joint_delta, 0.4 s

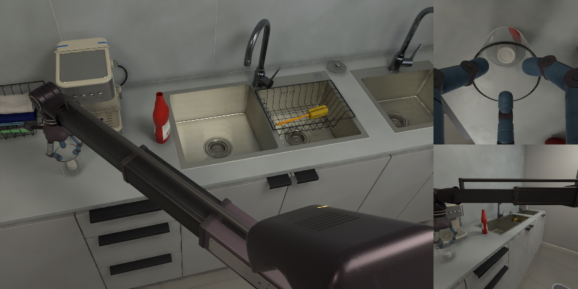R joints -37 239 242 0 -90 80, 790 551 100, 0 1 -100, 73 -68 0, 41, tips 0 -29 146, 25 14 146, -25 14 146. Torso joints 716. Camera -133 321 1140, 62 -20 -76, -25 -97 5

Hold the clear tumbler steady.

R500500500500500500513t500494501i506504502m495503501 T522
